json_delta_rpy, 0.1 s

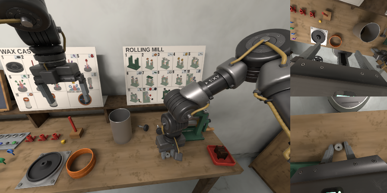R 412 -138 16, 0 0 -100, -18 98 0, 34. L 486 227 293, 0 0 -100, 0 -100 0, 110. Base. Camera 140 -8 498, 85 -8 -52, -10 -100 0

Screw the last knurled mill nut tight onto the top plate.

{"right": {"position": {"x": 0.5, "y": -1.0, "z": -0.2}, "grip": 0.11}}
